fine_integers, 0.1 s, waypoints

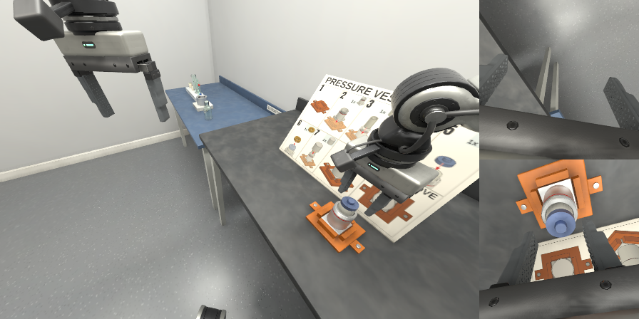R 364 -198 116, 6 -8 -99, 83 56 0, 52. L 380 260 267, 0 0 -100, 0 100 0, 110. Base. Camera 124 14 395, 75 12 -65, 16 -99 0
36433,-19751,11633,14227,26968,-690,5186,37962,26033,26679,-21,31415,-31,11000,0,0,0

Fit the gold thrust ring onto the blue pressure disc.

35767,-20835,12874,14220,26973,-676,5186,37920,26035,26704,-21,31412,-29,11000,-2,-1,13
